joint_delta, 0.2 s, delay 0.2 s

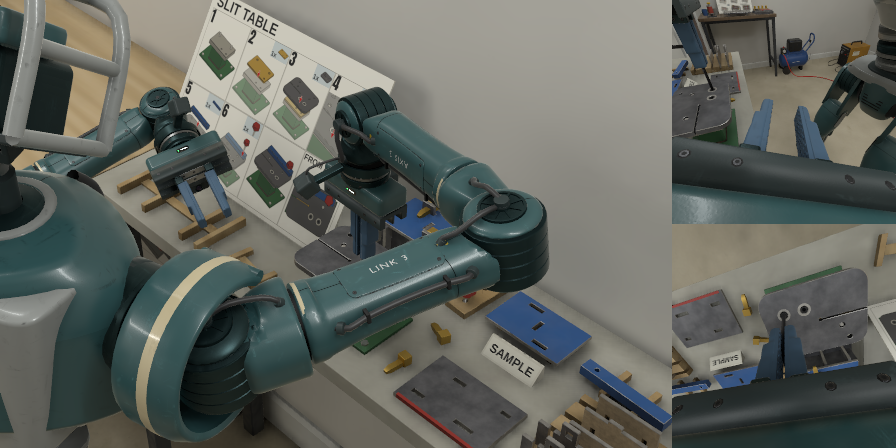R joints 102 40 -101 103 -83 85 80, 457 -163 163, 1 0 -100, 32 95 0, 4. L joints 42 24 -34 80 119 -100 90, 410 54 166, -54 -81 -23, -78 58 -23, 26. Torso joints 425. Base. Camera -498 -694 1070, 67 40 -62, 52 -86 0

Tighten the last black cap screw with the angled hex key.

R496498496500494495535496 L500500500499500500500500 B500500500
